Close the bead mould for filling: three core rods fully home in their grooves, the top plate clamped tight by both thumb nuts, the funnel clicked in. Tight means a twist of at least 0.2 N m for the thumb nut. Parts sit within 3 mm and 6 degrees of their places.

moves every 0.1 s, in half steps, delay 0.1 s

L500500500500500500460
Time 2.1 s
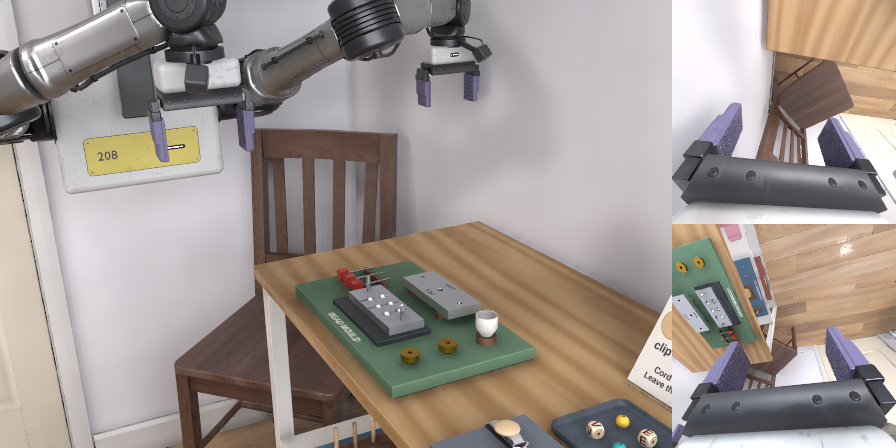C520 R458555474500600500407500464094e385538495 L554570623500600500407500464094e512524553

L500502492500502500460
L501504480500506498460
L502510458500510498500
L501516432500516496500
L502520412500518496500
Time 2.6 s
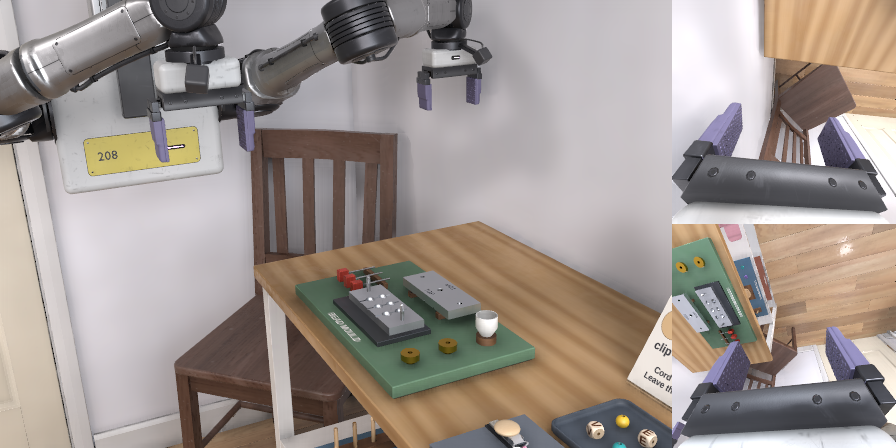C520 R458555474500600500407500464094e385538495 L554571617501600500405501468094e509524550

L503524398498520496500
L503524392498522496460
L504524390498522496460
L503524392498522496460
L505526392498522496460
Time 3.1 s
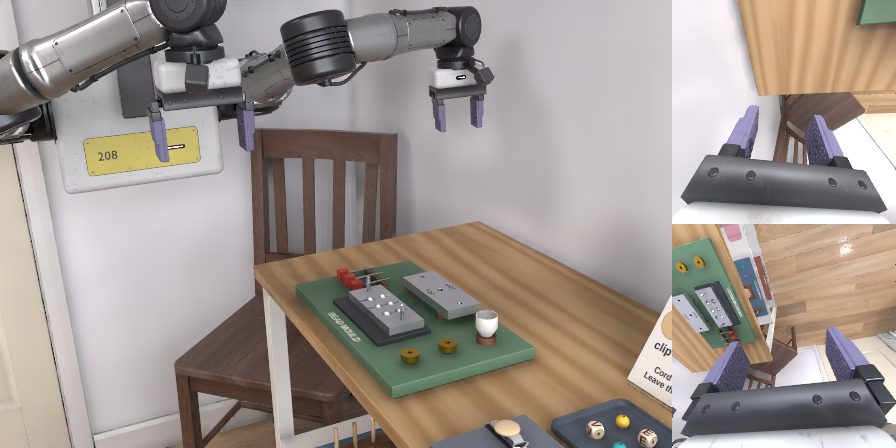C520 R458555474500600500407500464094e385538495 L555577591505600499401505486054e493531539

L505524392498522494500
L504524390498522494500
L503524392498522496500
L503526392498522496500
L505524392496522496500
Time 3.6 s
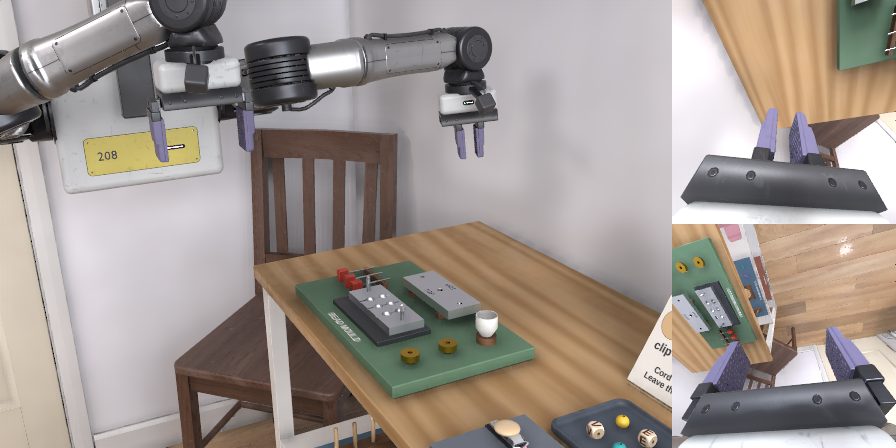C520 R458555474500600500407500464094e385538495 L556584563508600497401508506018e478539532

L505524392496522496500e466516490
L503524392496522496500e474516493
L503524392496522496500e478520493
L503526392496522496500e486520495
L505524392496520494500e492516498
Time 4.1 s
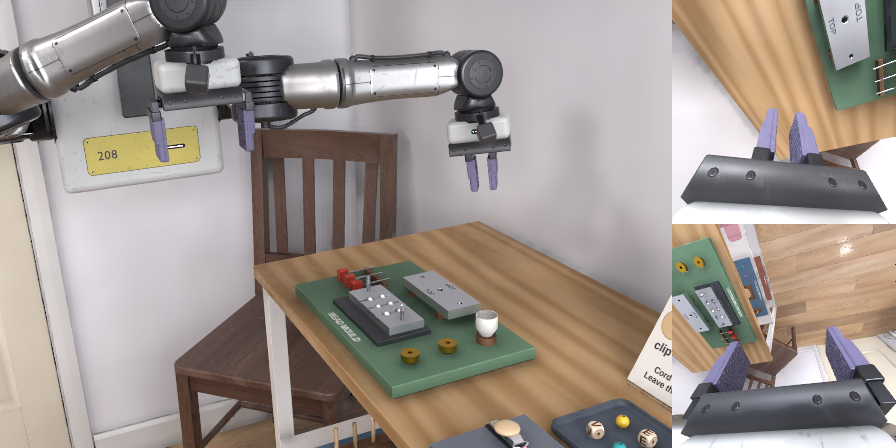C520 R458555474500600500407500464094e385538495 L557590535511599493404512525018e471544529

L506524390496520496500
L504522390496522496500
L505524392496522496500
L505524392494522496500
L505524398494522496500
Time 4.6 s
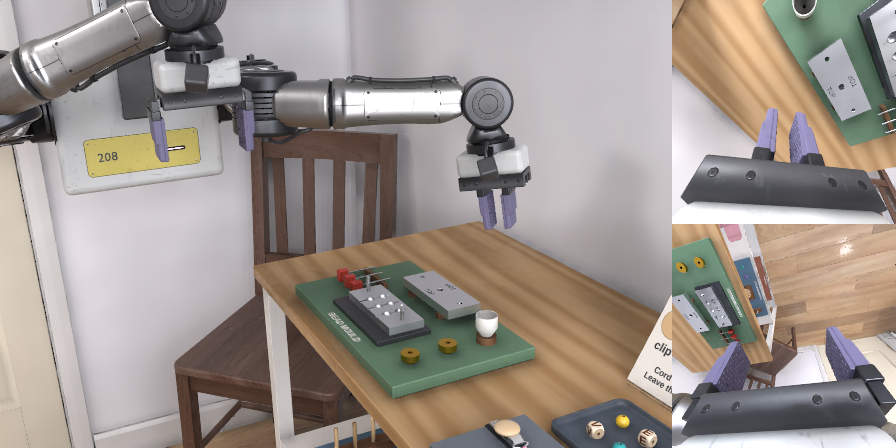C520 R458554474500600500407500464094e385538495 L558597507512599488411516542018e472549529

L505520404496520496500e530514505
L504516424496516498500e532510506
L505510448496510498500e524504505
L505506474
hold
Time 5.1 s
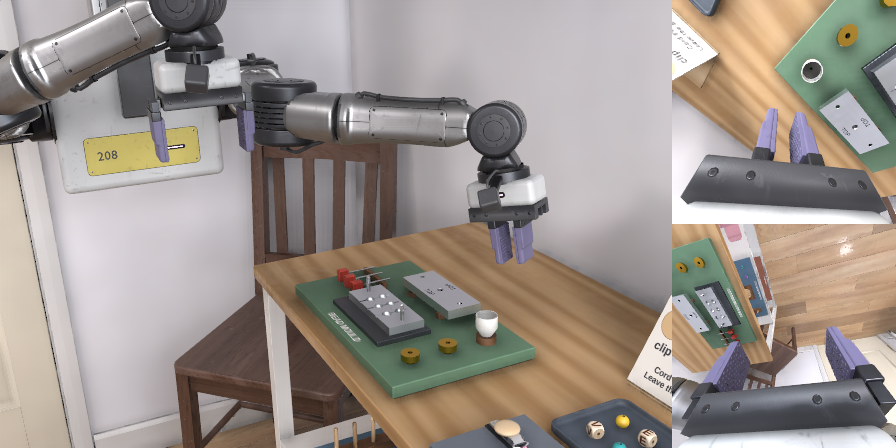C520 R458555474500600500407500464094e385538495 L559602488512598484418519554018e479553530

hold
hold
L500498500500502500500
hold
L502500500500500500500e498526500
Re500500500 Le500550500
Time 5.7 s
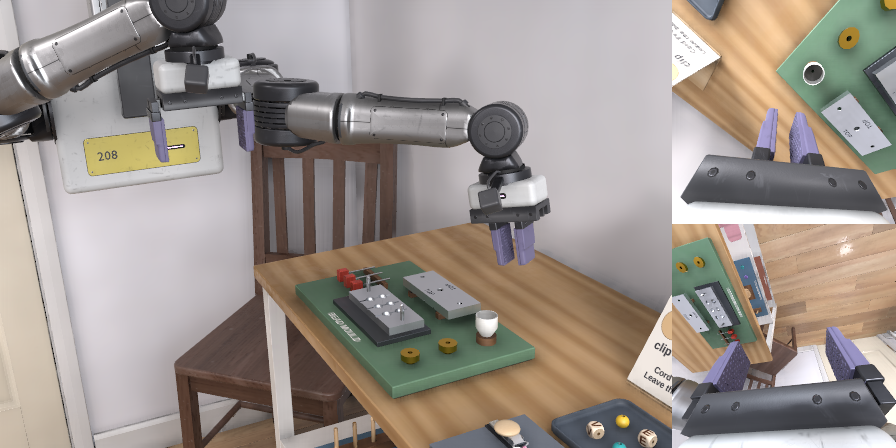C520 R458555474500600500407500464094e385538495 L559601487512598483418520554018e479553530

Le504562502
Le508558504
Le510558508
Le515558511
Le517554513
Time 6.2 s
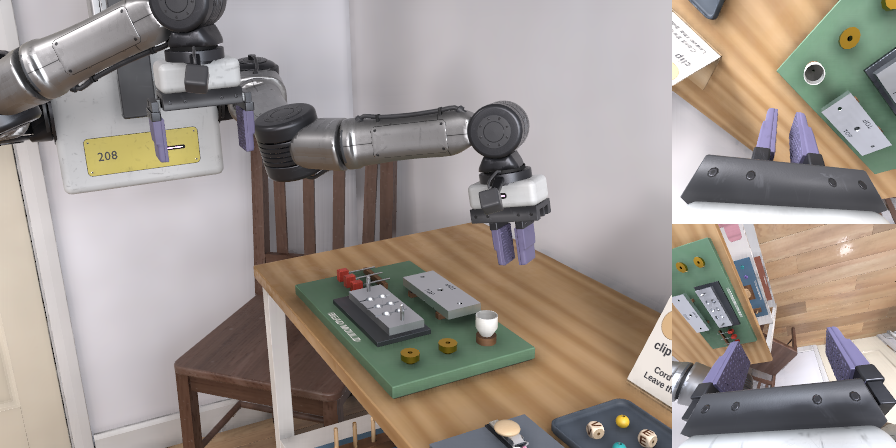C520 R458555474500600500407500464094e385538495 L559601487513598483418520554018e481567531

Le521552515
Le525552519
Le527550521
Le531546524
Le533542526
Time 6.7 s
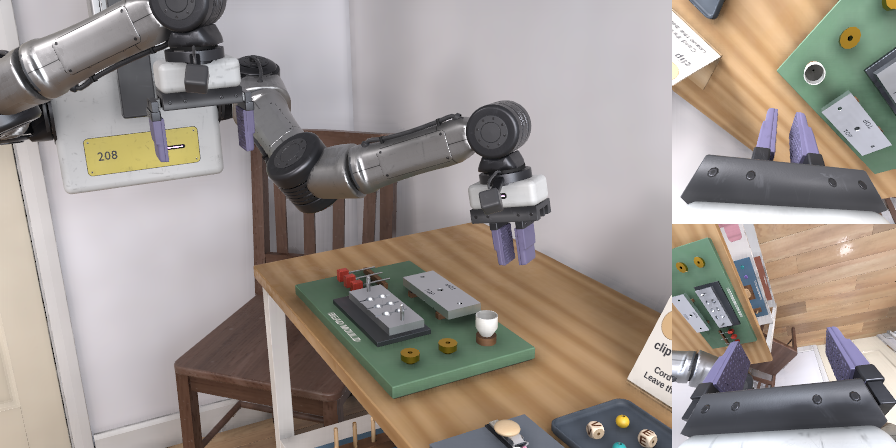C520 R458555474500600500407500464094e385538495 L559601487513598484418520554018e486580535

Le535538528
Le537532528
Le541530530
Le542526532
Le542522532
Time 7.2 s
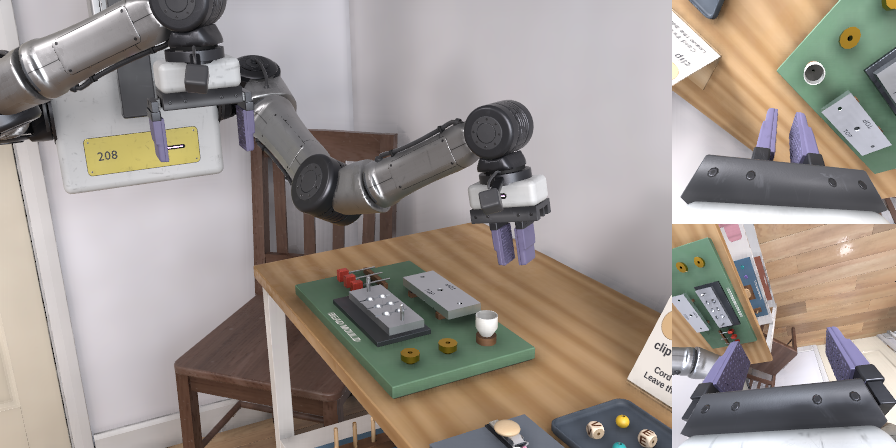C520 R458555474500600500407500464094e385538495 L559601487513598484418520554018e496589542

Le542516532
Le539512530
hold
hold
hold
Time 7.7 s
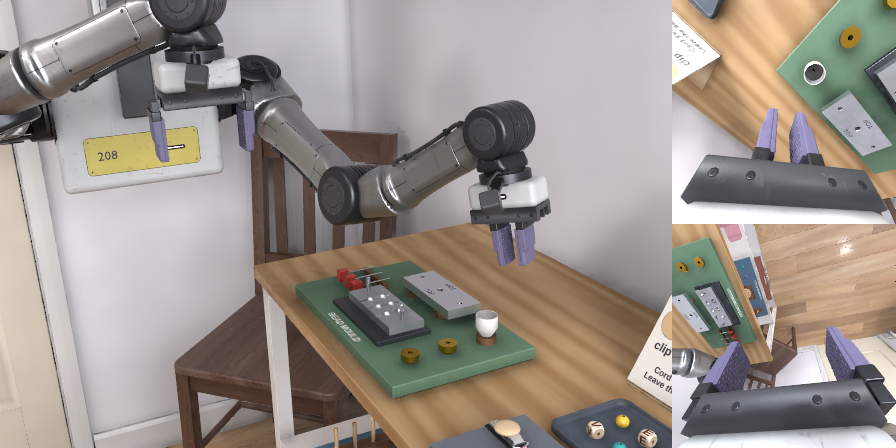C520 R458555474500600500407500464094e385538495 L559602487513598484418520554018e505593549

hold
L502494500
L504482498496500496500e508498504
L506466496492500492500e514496509
L506450492487500489500e519494511
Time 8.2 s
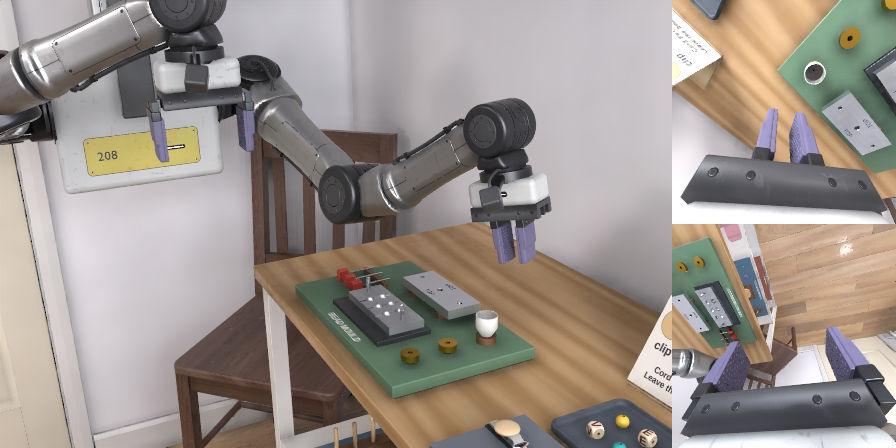C520 R458555474500600500407500464094e385538495 L559600487513598482418521554018e505593549

L505432488483502487500e525488511
L501420488481504485500e531486516
L493410486479506483500e535482520
L481406485477510481500e543480526
L465408486479514481500e545480530
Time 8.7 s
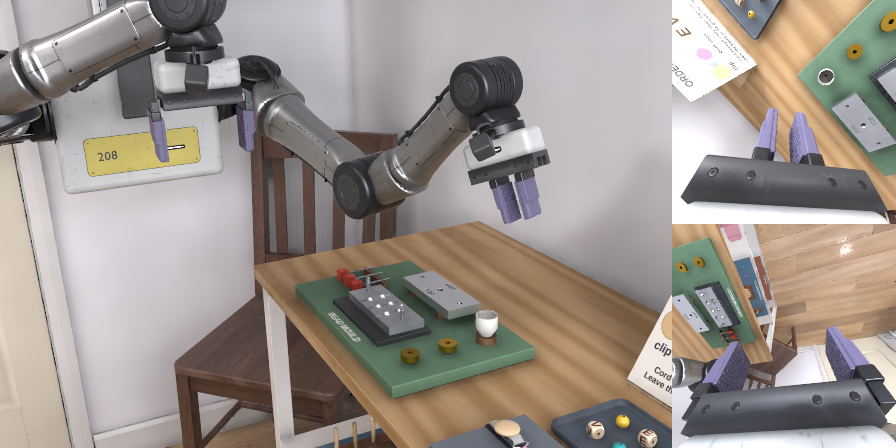C520 R458555474500600500407500464094e385538495 L560585485523593470422536551018e512590553

L449418487481518481500e546478532
L432434491485522483500e548476536
L418456496491528488500e550474541
L406480503498530492500e550474545
L399508513504530496500e548474546
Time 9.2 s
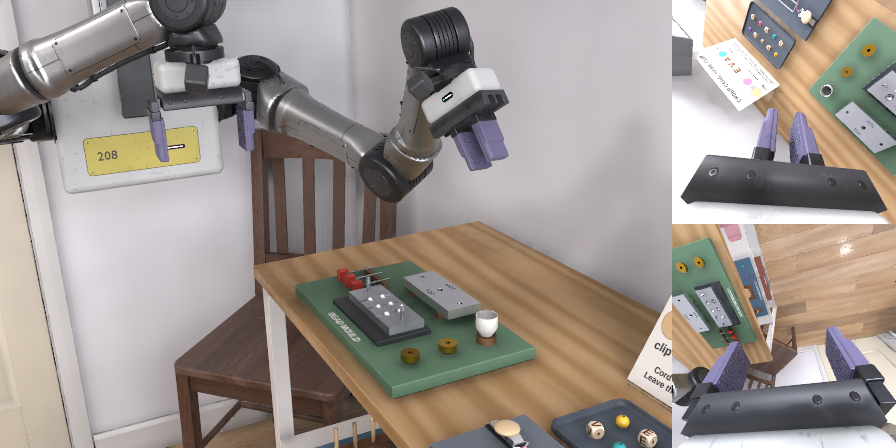C520 R458555474500600500407500464094e385538495 L545564481531581451440557556018e524584561

L399536525512530499500e546476550
L402560541520530503500e543476552
L407580555528526507500e541478554
L416592570533522512500e537476552
L428596580537518512500e533480552
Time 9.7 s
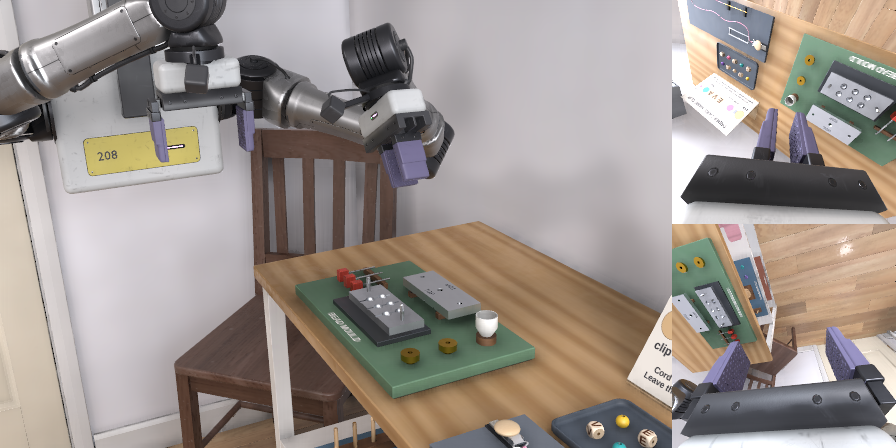C520 R458555474500600500407500464094e385538495 L520574489520587454456549575018e535578574

L439594589539514514500e529486552
L449588592537510514500e524486545
L457578592537506514500e522486543
L466564586533504512500e516488535
L472550573527502511500e513490529
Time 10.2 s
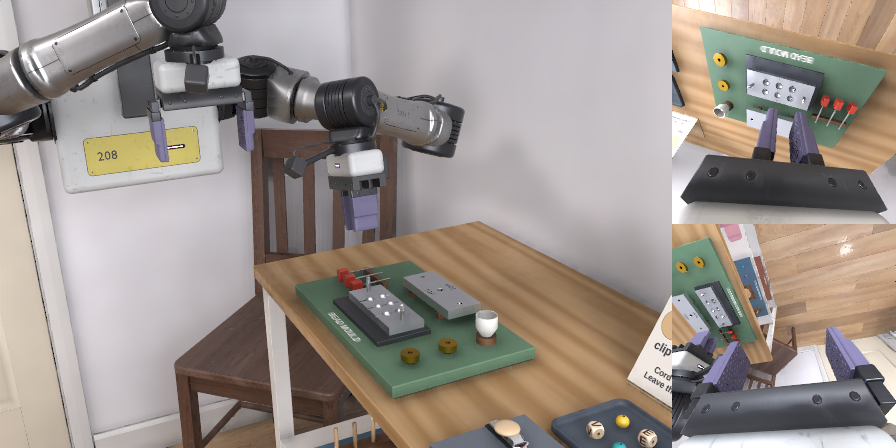C520 R458555474500600500407500464094e385538495 L505596511506598483462518591018e542574586

L479536557522500509500e509494522
L488524539516500507500e505496514
L495512520e502498506
hold
hold
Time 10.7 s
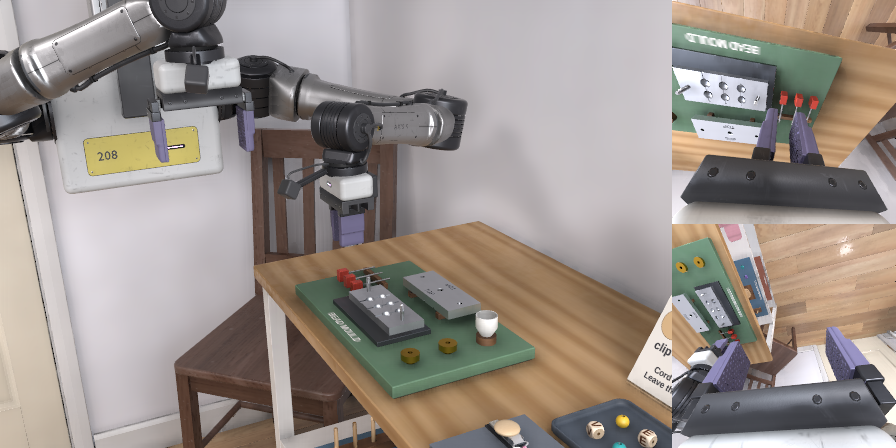C520 R458555474500600500407500464094e385538495 L501605524500600500462500592018e545572592

hold
L500514500
L500530500
L500552502
L500564500
L500558500
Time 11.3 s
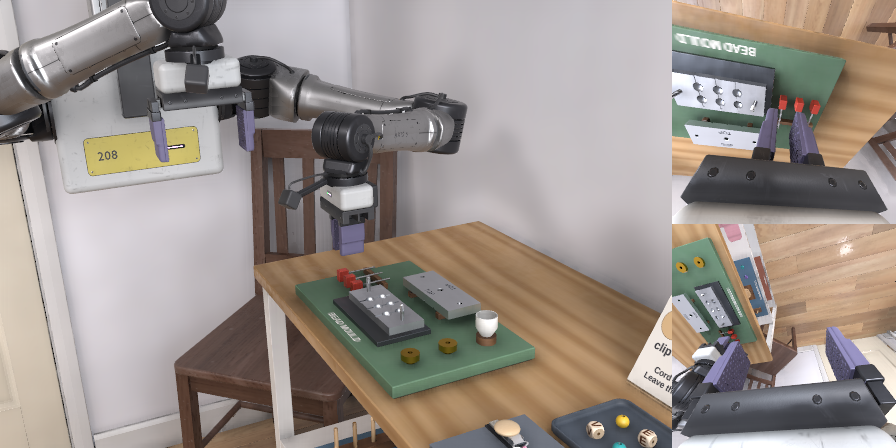C520 R458555474500600500407500464094e385538495 L501611524500600500462500592018e545575593

L498542500
L500522500
hold
hold
L500500500
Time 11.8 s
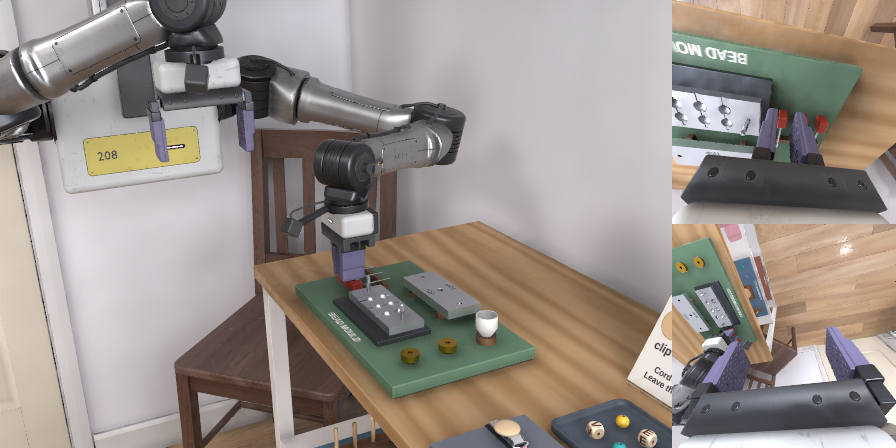C520 R458555474500600500407500464094e385538495 L501620524500600500462500592018e544579594

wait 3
L500508500502502500500
L500516500
L500524500500502500500
L500524500
L500518500
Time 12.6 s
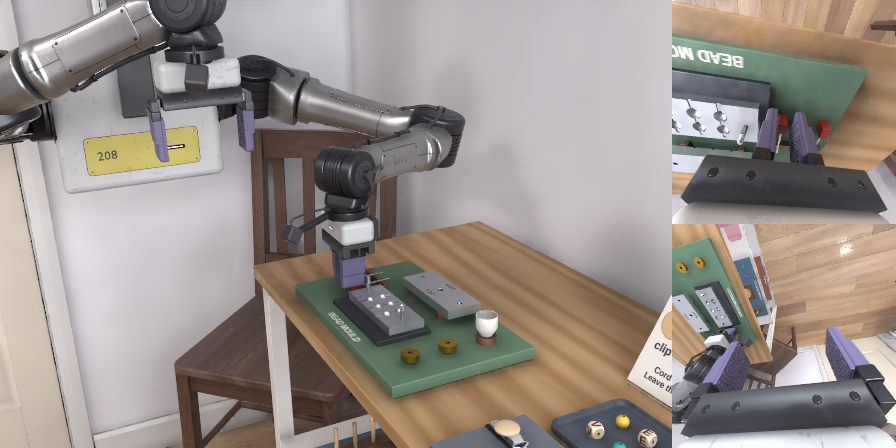C520 R458555474500600500407500464094e385538495 L501623524500600500463500593018e544580594

L500510500
hold
hold
L500500500500500500482
hold
hold
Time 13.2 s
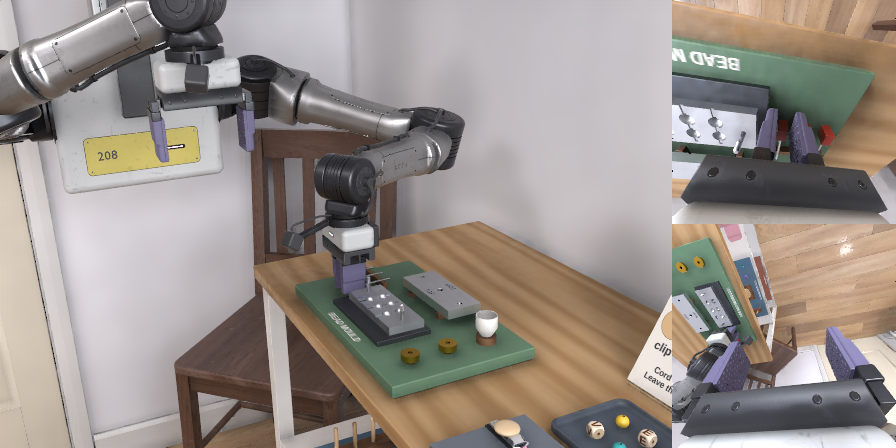C520 R458555474500600500407500464094e385538495 L501626524500600500463500593018e543581594

hold
hold
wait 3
L500488500
L500474500
L502450496
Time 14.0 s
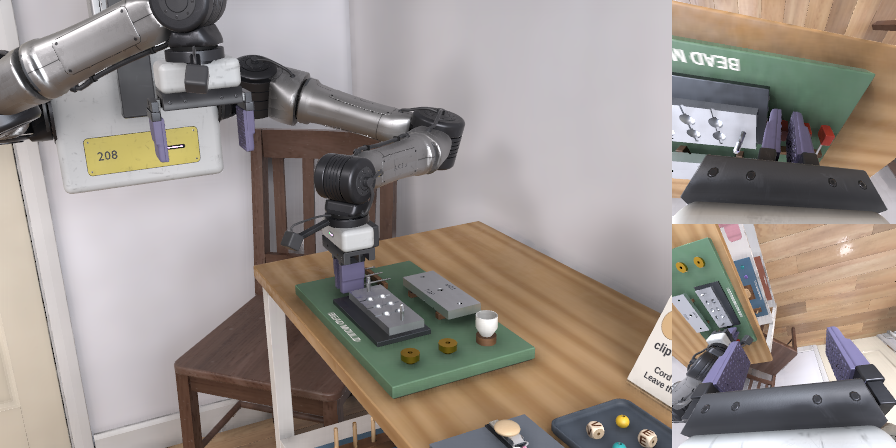C520 R458555474500600500407500464094e385538495 L500625524500600500463500593011e543581594

L503438488
L504446462
L505468434500498500500
L507486408e472490426
L509494396500498500500
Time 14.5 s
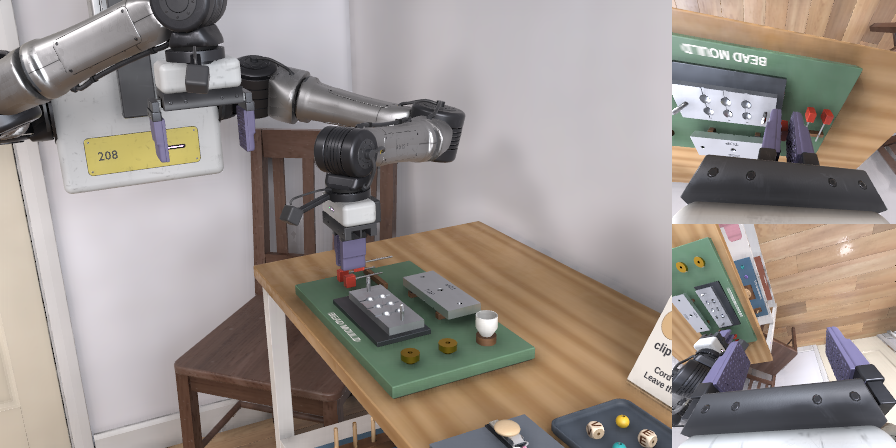C520 R458555474500600500407500464094e385538495 L501613517500600500463500593011e542577587

L511500396500498498500
L511508406
L508524430498498498500
L504542456498498500500
L503546480
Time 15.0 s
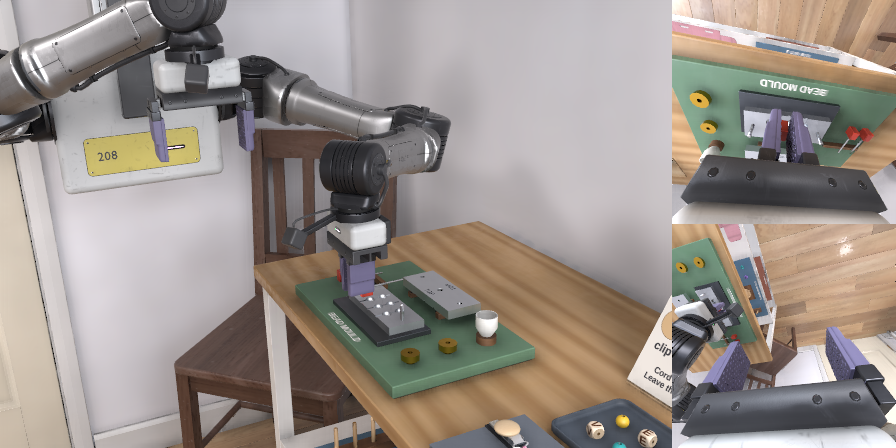C520 R458554474500600500407500464094e385538495 L504614494500600501461499592011e533576569

L502538494
L500520500
L500508500
L500502500
hold
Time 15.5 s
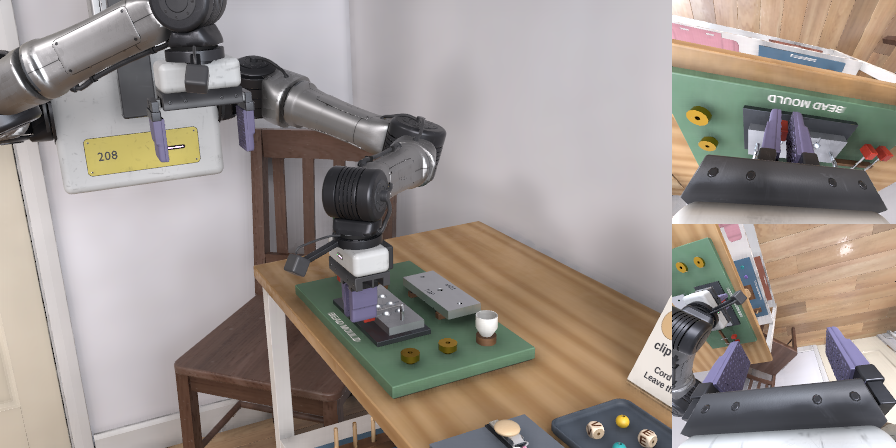C520 R458555474500600500407500464094e385538495 L504622491500600500461500592011e531579568

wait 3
L500504500
L502506500
L502508502
L502506500
L502504500
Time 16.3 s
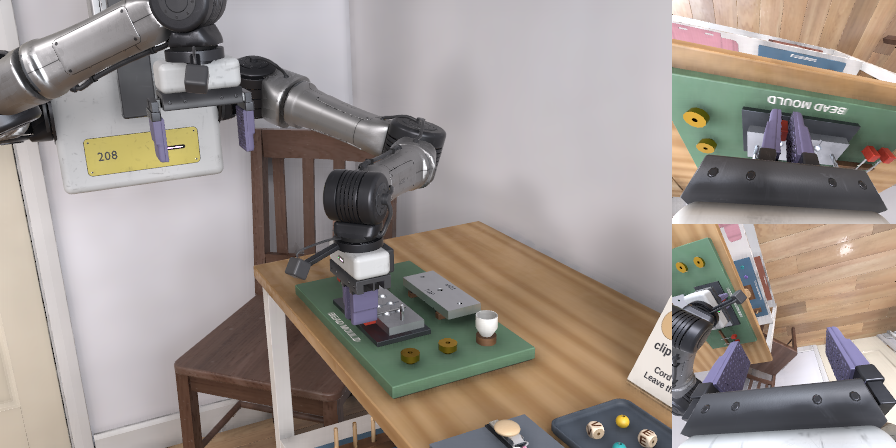C520 R458555474500600500407500464094e385538495 L504623491500600500461500592011e531580568

L502502500
L504500502
L504500502
hold
L502502500
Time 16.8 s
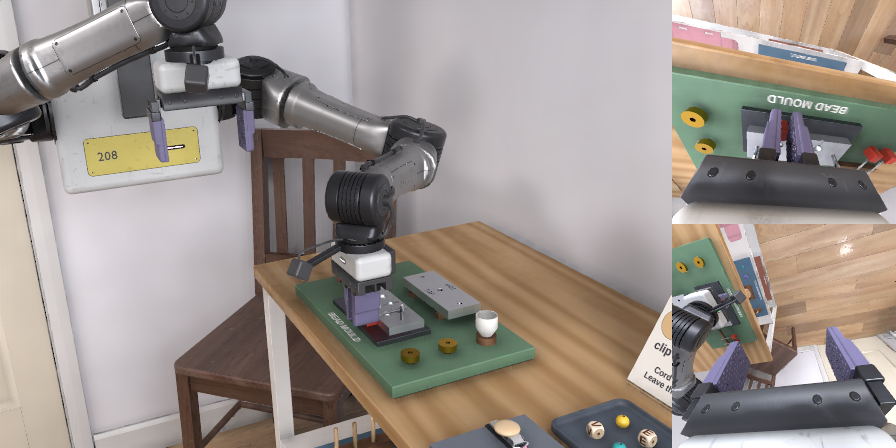C520 R458555474500600500407500464094e385538495 L505623491500600500461500592011e531580569

hold
hold
hold
L502500500500500500510
L502500500500500500507
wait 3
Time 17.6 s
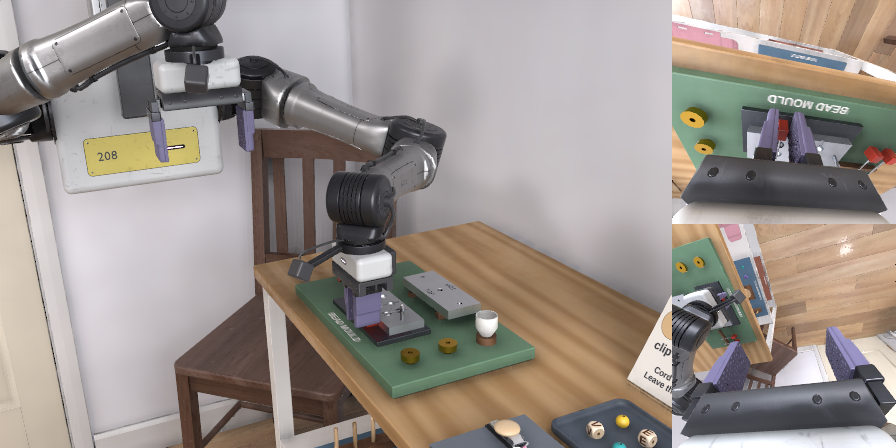C520 R458555474500600500407500464094e385538495 L505624491500600500461500592020e531580569

hold
hold
hold
L498488500
L498476504
L497458514
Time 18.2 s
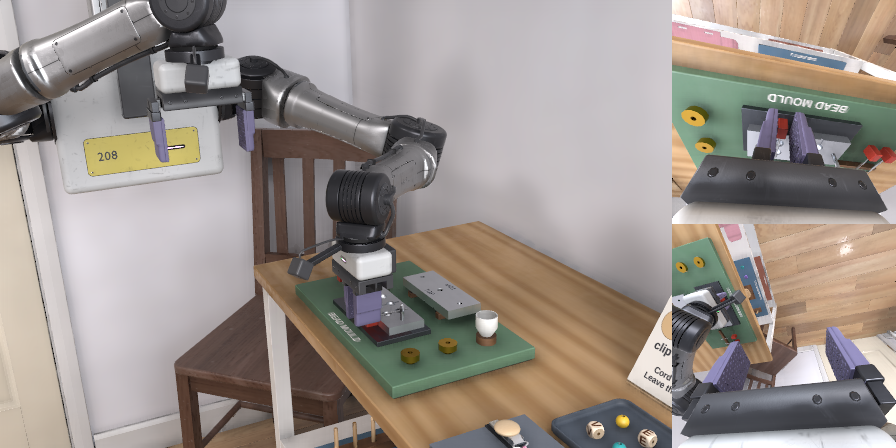C520 R458555474500600500407500464094e385538495 L505622491500600500461500592018e531580569

L496452530
L491464554
L486486575e533492552
L483500593500502500500
L481502601
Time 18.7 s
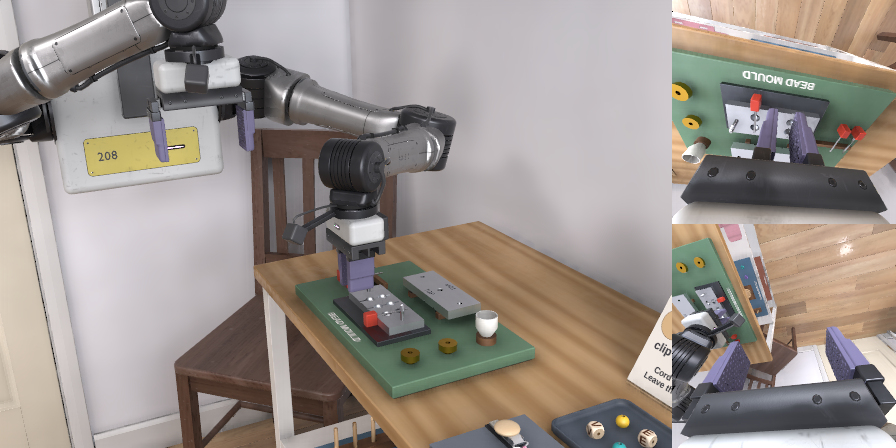C520 R458554474500600500407500464094e385538495 L503614501500600500461500592018e537577576

L481502603502502500500
L481502599
L486512583
L489522564
L492528538
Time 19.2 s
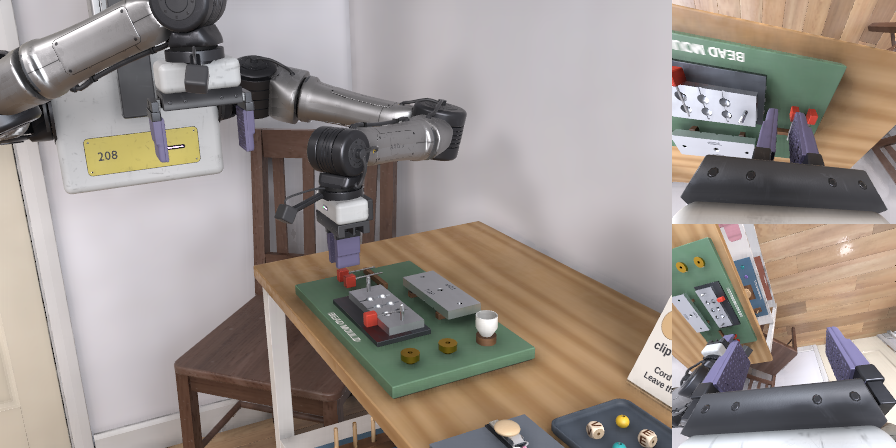C520 R458555474500600500407500464094e385538495 L499616528500600500462500592018e544577593

L495526516
L500518502500502500500
L500508498
hold
hold
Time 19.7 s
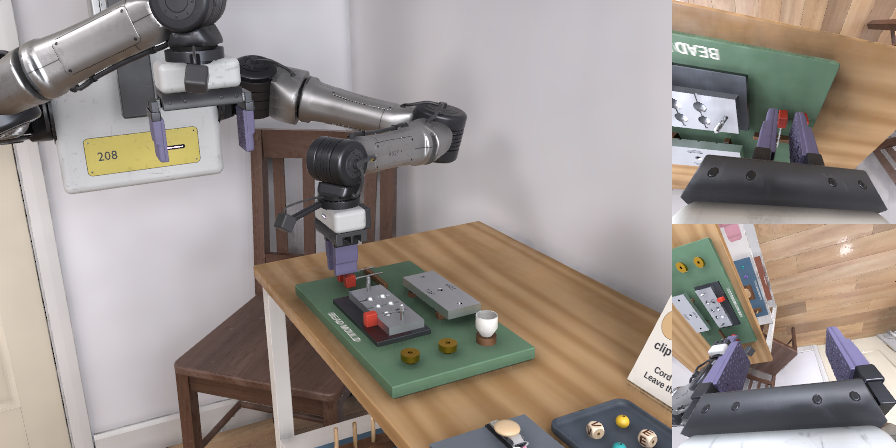C520 R458555474500600500407500464094e385538495 L498620531500600500463500593018e545579597

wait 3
L500508500
L500516500
L498524500
L500524500
L500518500
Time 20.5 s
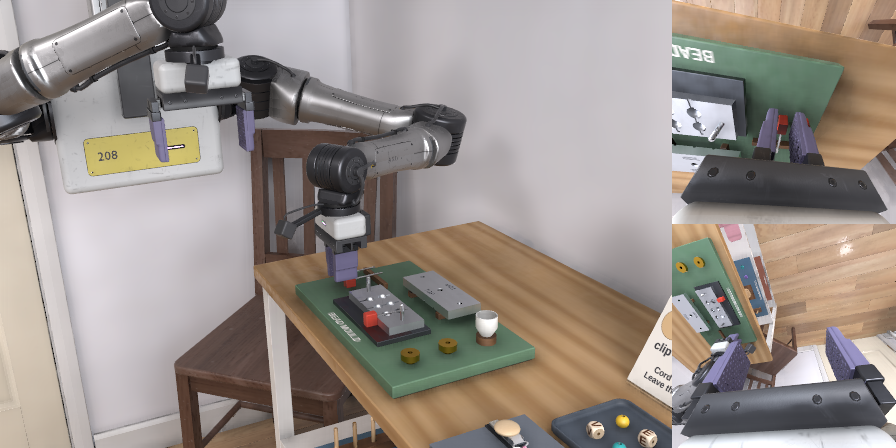C520 R458555474500600500407500464094e385538495 L498624531500600500463500593018e545580597

L500510500
L500504500500502500500
hold
hold
L500500500500500500482
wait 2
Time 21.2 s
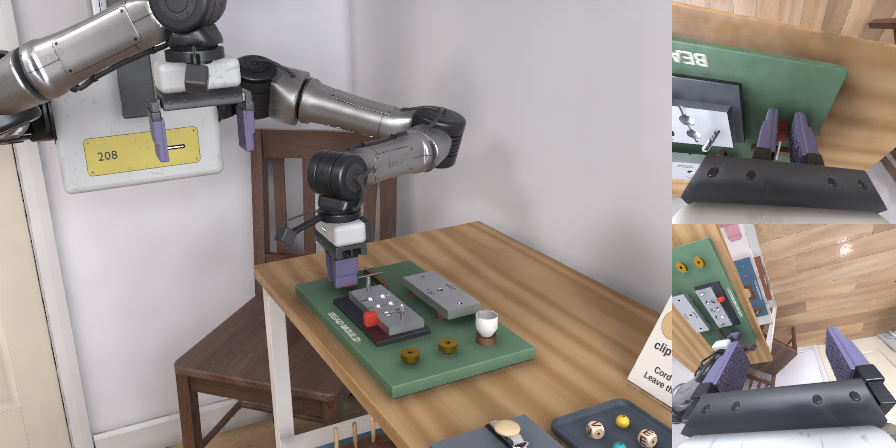C520 R458555474500600500407500464094e385538495 L498626531500600500463500593018e545581598

hold
hold
hold
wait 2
L500488500
L500474500
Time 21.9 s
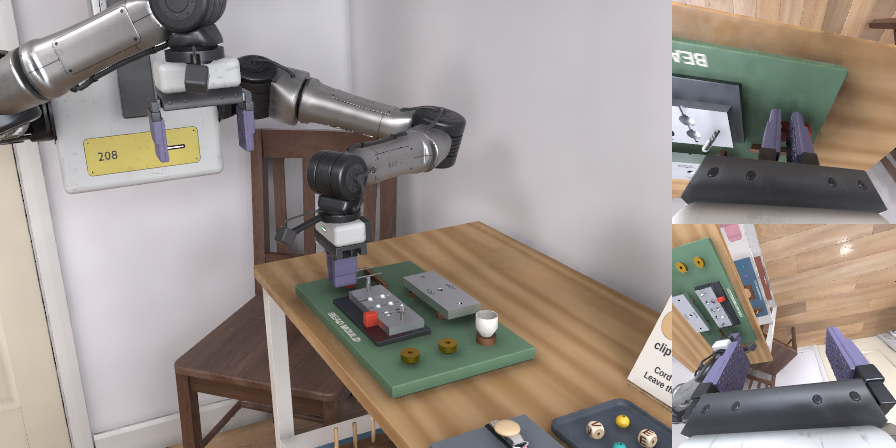C520 R458555474500600500407500464094e385538495 L498626531500600500463500593011e545581598

L502450496
L503438488
L504446462500498500500e496474466
L507468434
L509486408500498500500
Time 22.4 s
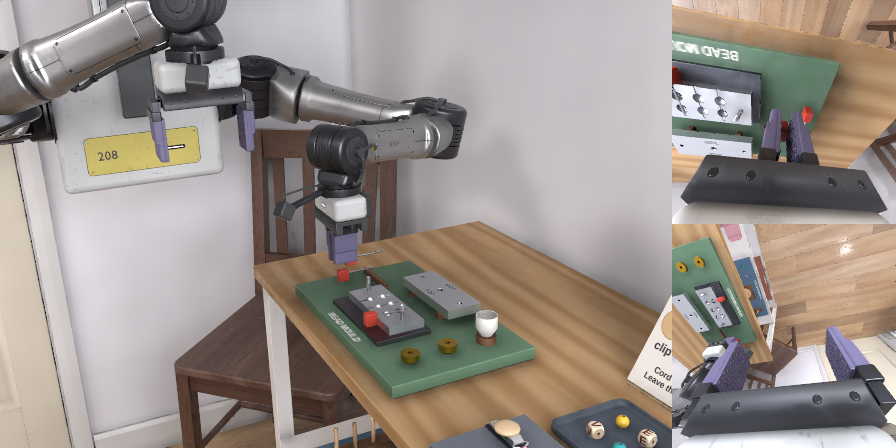C520 R458555474500600500407500464094e385538495 L498614526500600500463500593011e545577594

L511496396500498500500
L511500398
L511506406498498500500
L508524430
L506542454498498498500
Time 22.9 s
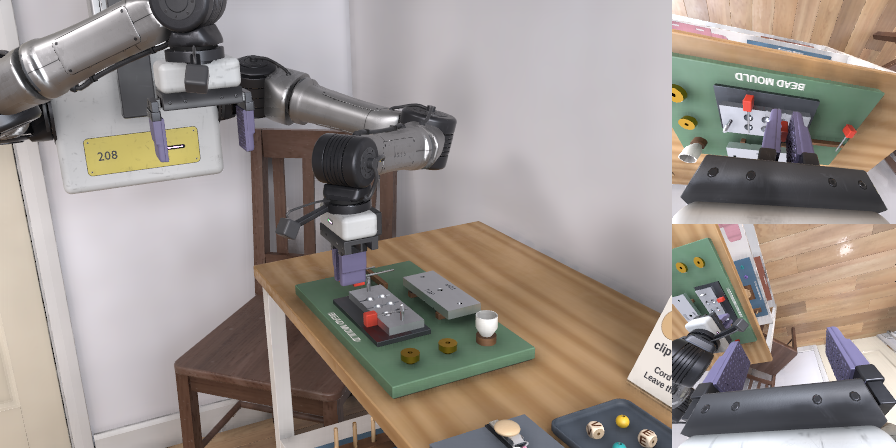C520 R458555474500600500407500464094e385538495 L501613501499600500461499592011e537576576

L503546480
L500538494
L500520500500500500500
L500508500
hold
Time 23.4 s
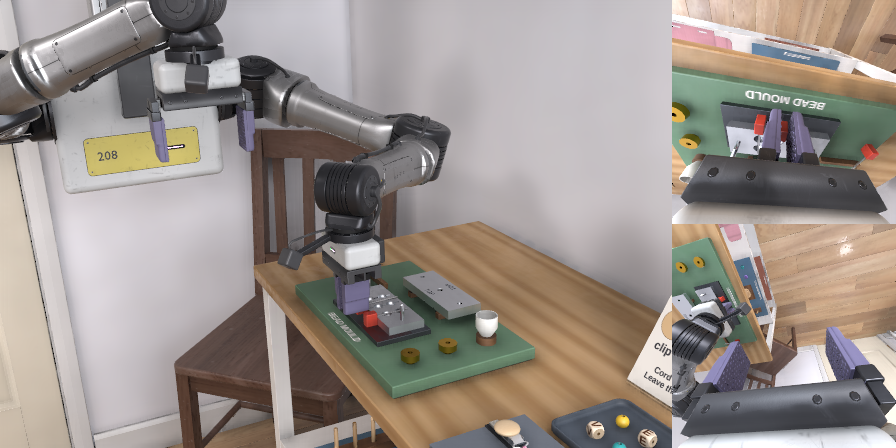C520 R458555474500600500407500464094e385538495 L502622497500600500461500592011e534580572

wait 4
L500504500
L500506500
L500508502
L502506502
hold
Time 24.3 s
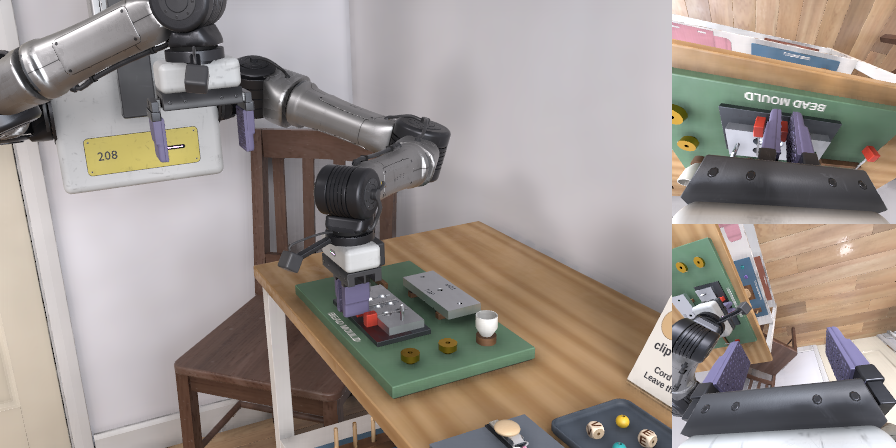C520 R458555474500600500407500464094e385538495 L501623497500600500461500592011e534581572

L504502500
L504502500
hold
hold
L502502502
